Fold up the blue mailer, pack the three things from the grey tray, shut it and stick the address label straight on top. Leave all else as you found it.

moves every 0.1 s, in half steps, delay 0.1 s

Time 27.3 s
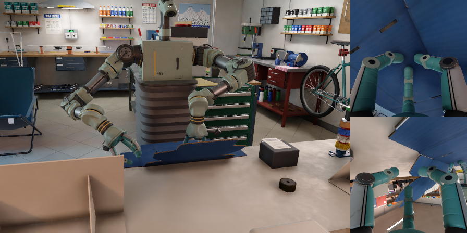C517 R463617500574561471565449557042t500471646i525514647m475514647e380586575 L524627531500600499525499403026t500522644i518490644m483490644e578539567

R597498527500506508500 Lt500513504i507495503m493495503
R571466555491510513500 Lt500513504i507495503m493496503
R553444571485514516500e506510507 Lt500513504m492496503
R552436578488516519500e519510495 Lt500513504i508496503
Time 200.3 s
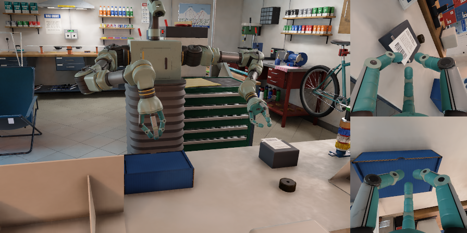C517 R482592498518598497594482471020t500482646i516509647m484509647e411548535 L605597553521547414511412454026t500521646i518490647m482490646e615536663

L500516500487500497500
L501536496476500494500
L501556494465500492500
L498564492459500492500
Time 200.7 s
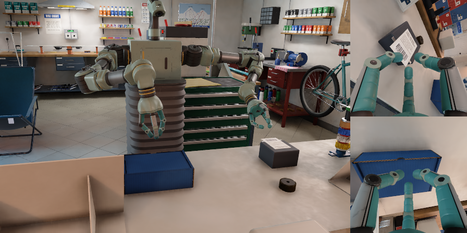C517 R482592499518598497594482471020t500482646i516509647m484509647e411548535 L606600553522541411509409460026t500521646i518490647m482490646e615537662

L498572484452500489500
L498576474448502488500
L500558459459504492500
L501534452
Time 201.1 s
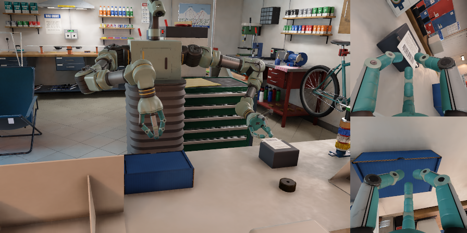C517 R482592499518598497594482471020t500482646i516509647m484509647e411548535 L607610550524518405504402483026t500521646i518490647m482490646e614548653

L503510462
L501500477
hold
hold
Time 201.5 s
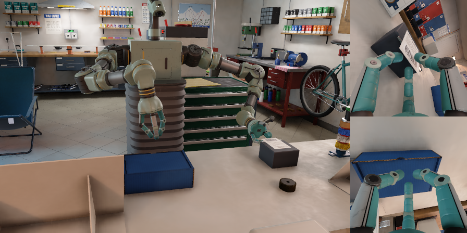C517 R482592499518598497594482471020t500482646i516509647m484509647e411548535 L608613544523510403502401490026t500521646i518490647m482490646e612556646

hold
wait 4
L496496501
hold
hold
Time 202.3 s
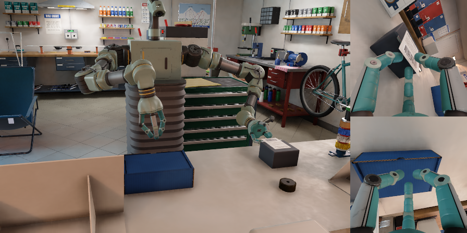C517 R482592499518598497594482471020t500482646i516509647m484509647e411548535 L608613544523510403502401490026t500521646i518490647m482490646e612556646

Lt500495500i496502500m504502500
L496494501
Lt500495500i496502500
L499492502t500495500i496503500m504502500
Lt500495500i496503500m504502500
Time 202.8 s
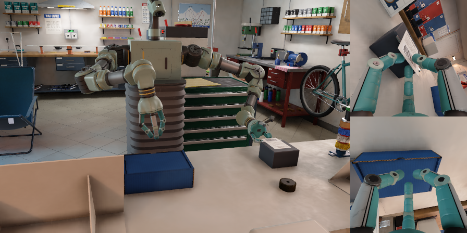C517 R482592499518598497594482471020t500482646i516509647m484509647e411548535 L607613544523510403502401490017t500516646i514492647m485492646e612556646

L499494502t500495500i496503500m504502500
L498494500t500495500i495502500m504502500
L498494500t500495500i495502500m504502500
L498492500t500495500i495503500m504502500
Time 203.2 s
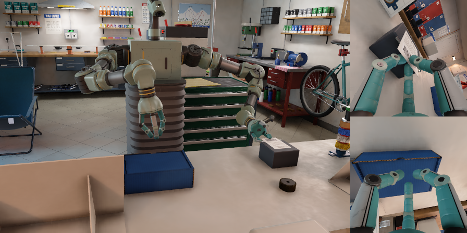C517 R482592499518598497594482471020t500482646i516509647m484509647e411548535 L607613544523510403503401490006t500509647i510494647m490494646e612556646

Lt500501500i495503500m504503500
Lt500501499i495504499m504503500
hold
Lt500493498i494503496m504503497
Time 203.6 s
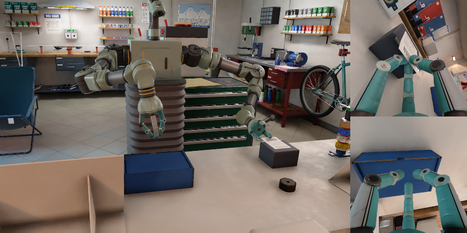C517 R482592499518598497594482471020t500482646i516509647m484509647e411548535 L608612544523510403503401490002t500511647i507496648m493496647e613555647

Lt500490496i490505493m507504494
Lt500488495i487507491m510506493
hold
R498498499t500502501i498499500m502499500 L497492505502500500500
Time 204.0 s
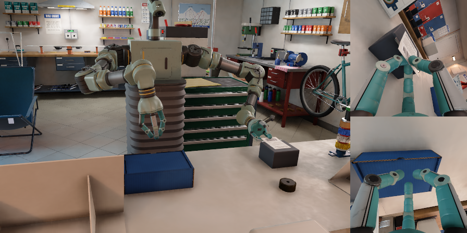C517 R482592499518598497594482471020t500482646i516509647m484509647e411548535 L608612543523510403503401490000t500508647i506496647m494496646e613555646

R503498479500498500500t500503499i495497498m505497498 L495472514508498500500
R508498459500496500500t500502500i498499500m502499500 L492444525515498502500
R508496459 L487408530519498503500
L475384525517500504500
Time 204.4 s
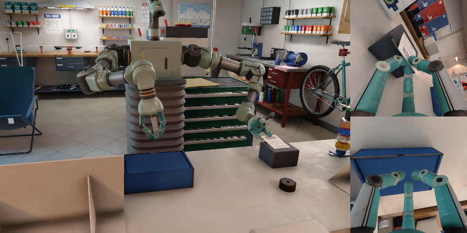C517 R483592495518598498594482472014t500484646i513507646m487507646e413548535 L607608545524515404503401486000t500508647i506496647m494496646e613553648

L437398503513502503500
L390428482509502502500
L356462466e495530423
L339484457
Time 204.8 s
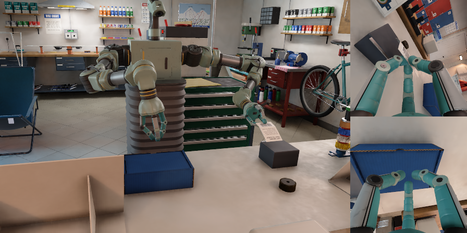C517 R484592493518598498594482472015t500484646i513508647m486508647e416547534 L598594546523522405505402479000t500508647i506496647m494496646e615544654

L333494457
R499498502 L331496457
L329498460
L329496458e429598353
